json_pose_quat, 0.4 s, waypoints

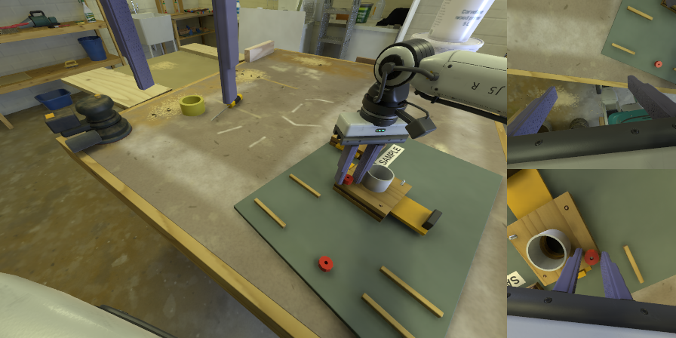R 548 -78 944, 0 0 -100, -39 92 0, 34. L 385 215 1190, 0 0 -100, 0 -100 0, 128. Base. Camera 148 27 1300, 68 24 -69, 33 -94 0
{"right": {"position": [0.548, -0.078, 0.944], "rotation": [0.003, -0.199, 0.980, 0.001], "gripper": 0.034}, "left": {"position": [0.385, 0.215, 1.190], "rotation": [0.000, 1.000, 0.000, 0.000], "gripper": 0.128}, "base": [0.000, 0.000, 0.000]}

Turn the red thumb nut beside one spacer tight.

{"right": {"position": [0.547, -0.078, 0.944], "rotation": [0.002, -0.201, 0.980, 0.001], "gripper": 0.000}}
